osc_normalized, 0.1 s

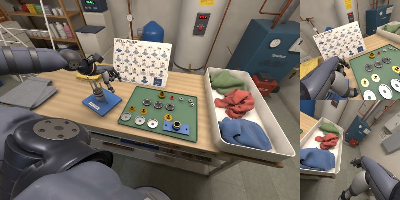R 516 -325 274, 0 0 -100, 100 0 0, 96, tips 15 -12 123, 21 106 124, 4 106 125, -13 107 122, -28 104 102. L 388 453 203, 14 -35 -93, -93 -36 0, 45, tips 15 -5 125, 15 -88 126, 7 -44 74, -10 -40 66, -22 -39 60. Base. Head 36 47. Camera 114 47 585, 55 40 -73, 59 -81 0

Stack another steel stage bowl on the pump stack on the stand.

[0.000, 0.000, 0.000, 0.000, 0.000, 0.000, -1.00, 0.000, 0.000, 0.000, 0.000, 0.000, 0.000, 0.000, 0.000, 0.000, 0.000, 0.000, 0.000, 0.000, 0.000, 0.000, 0.017, -0.102, -0.072, 0.000, 0.000, -0.113, 0.06, 0.000, 0.000, 0.000, 0.000, 0.000, 0.000, 0.000, 0.000, 0.000, 0.000, 0.000, 0.000, 0.000, 0.000, 0.000, 0.000, 0.000, 0.000, 0.000, 0.000]
